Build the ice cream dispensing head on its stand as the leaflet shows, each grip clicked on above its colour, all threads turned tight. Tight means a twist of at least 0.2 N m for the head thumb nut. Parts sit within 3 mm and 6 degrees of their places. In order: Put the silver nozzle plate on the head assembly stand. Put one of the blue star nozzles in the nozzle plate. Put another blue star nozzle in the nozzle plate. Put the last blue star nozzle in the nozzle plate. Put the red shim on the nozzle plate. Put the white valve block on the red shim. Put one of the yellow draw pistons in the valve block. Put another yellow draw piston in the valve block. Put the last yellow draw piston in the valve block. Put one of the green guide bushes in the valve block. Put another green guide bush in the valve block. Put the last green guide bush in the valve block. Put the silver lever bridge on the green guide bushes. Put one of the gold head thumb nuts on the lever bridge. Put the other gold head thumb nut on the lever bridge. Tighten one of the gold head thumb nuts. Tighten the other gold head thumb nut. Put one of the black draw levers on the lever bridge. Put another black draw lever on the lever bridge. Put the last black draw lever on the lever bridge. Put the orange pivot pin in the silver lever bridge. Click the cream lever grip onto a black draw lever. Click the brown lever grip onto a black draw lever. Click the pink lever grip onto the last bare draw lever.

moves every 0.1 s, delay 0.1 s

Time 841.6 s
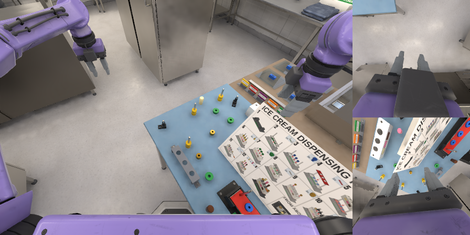C555 R581589327500600501470501405067e625549258 L419601382500600500404500471039e404541297 E500555

R501500499 L502499500500501500500 B500501439
B500501434
B500501429
B501501425
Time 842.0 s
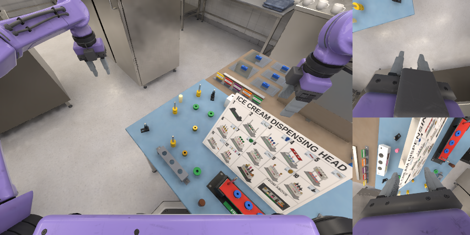C555 R581589327500600500469500405067e624549260 L420601382500600500404500471039e403541297 E500555

R501499499 B501501421
L501500500 B501501417
B500501414
B501501413
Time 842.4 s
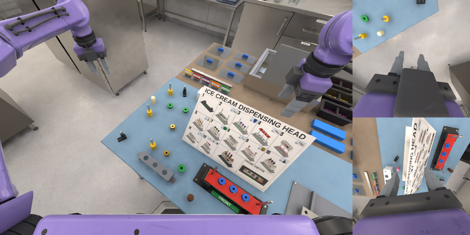C555 R581589327500600500469500405067e624549260 L420601382500600500404500471039e403541296 E500555

B501501412
R500500499 B501501411
B500501410
B501501412
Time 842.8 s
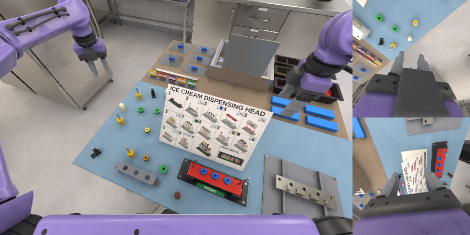C555 R581589327500600500469500405067e624549260 L420601382500600500404500471039e403541296 E500555

B501501414
B501501416
B501501419
B501501423
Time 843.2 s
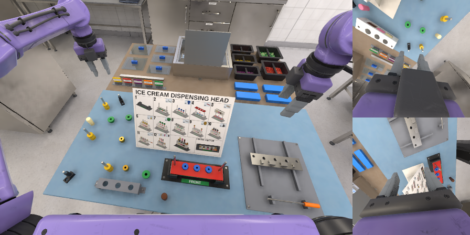C555 R581589327500600500469500405067e624549260 L420601382500600500404500471039e403541297 E500555

B501501427
B501501432
B501502438
B501502444
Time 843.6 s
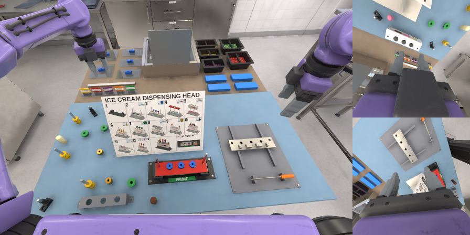C555 R581589327500600500469500405067e624549259 L420601382500600500404500471039e404541298 E500555

L498500499 B501502450
R499499500 B501502457
B501502463
B501502471
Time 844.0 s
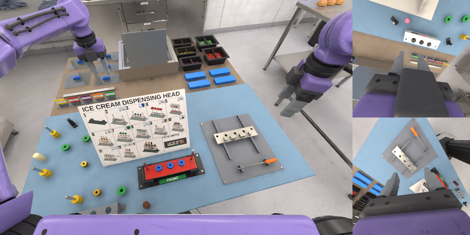C555 R581589327500600500469500405067e624549258 L419601382500600500404500471039e404541298 E500555

R499500501 L499500500 B501502479
R498500501 B500502486
L498500499500499500500
L498500499
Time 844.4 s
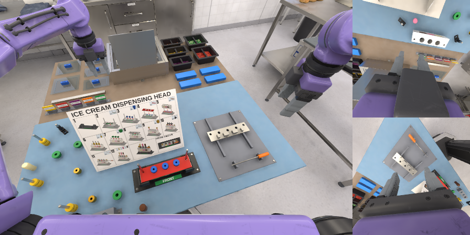C555 R581589327500600500469500405067e625549257 L419601382500600500404500471039e405541299 E500555

hold
hold
hold
hold
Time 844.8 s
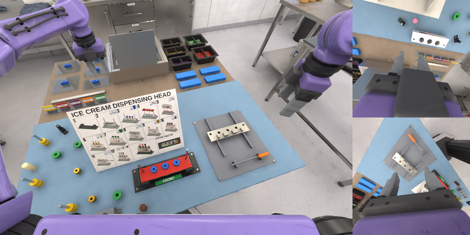C555 R581589327500600500469500405067e625548257 L419601382500600500404500471039e405541299 E500555

hold
hold
hold
R502511500 L497504499500496500540 B500500500
R504524500 L495508499500491500540
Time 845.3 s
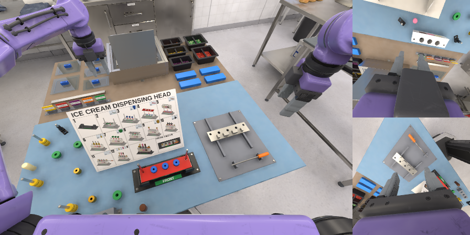C555 R581589327500600500469500405067e625548257 L419601382500600500404500471039e405541299 E500555

R506542500 L491514498500485500528
R506554500 L488517497500481500500
R505561500 L486520496500478500500
R503564500 L485521495500477500500
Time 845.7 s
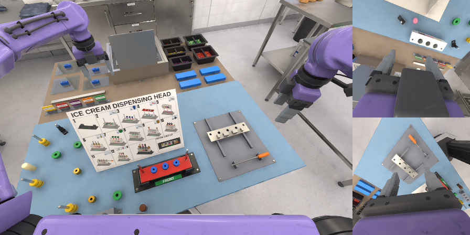C555 R583600327500600500469500405067e627554256 L417605381500600500409500458082e404541299 E500555

R502563500 L485522496500476500500
R501561500 L485522496500476500500
R501550500 L485522496500476500500
R501538499 L485522496500476500500
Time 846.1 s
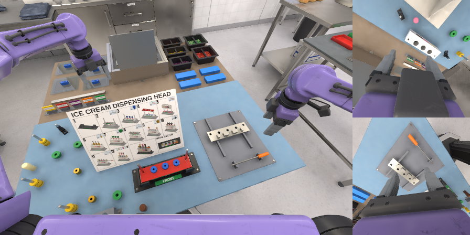C555 R584621327500600500469500405067e628560256 L412612380500600500424500435082e402542298 E500555

R500522499 L485522495500476500500
L484522495500476500500
L484522495500477500500
L484522496500477500500
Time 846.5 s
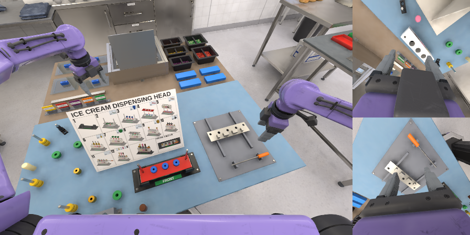C555 R584631327500600500469500405067e628562257 L407620379500600500445500416082e400543298 E500555

L485522496500477500500
L486521497501476500500
L486522496500476500500
L485522496500476500500
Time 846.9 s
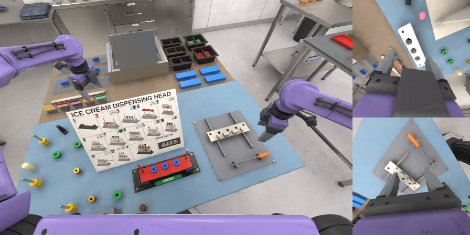C555 R584631327500600500469500405067e628562257 L402627377500600500470500405082e399545298 E500555

L485522495500476500500
L485521496500476500500e495509500
L485521496500476500500
L485523496500477500500
